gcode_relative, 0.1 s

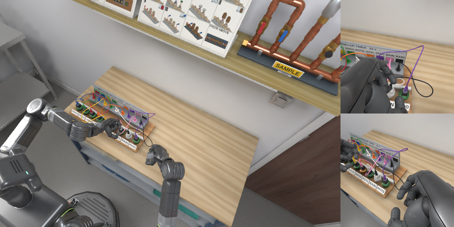R 434 -302 1133, -24 53 -81, 95 28 -10, 7, tips 17 31 106, 18 63 108, 7 43 75, -10 40 66, -22 39 60. L 487 -98 1094, 22 -63 -75, -92 -39 6, 14, tips 17 -27 106, 17 -68 108, 6 -44 74, -10 -40 66, -22 -39 60. Base. Camera 132 -484 2035, 53 19 -83, 48 -87 10

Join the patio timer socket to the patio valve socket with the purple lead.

M2
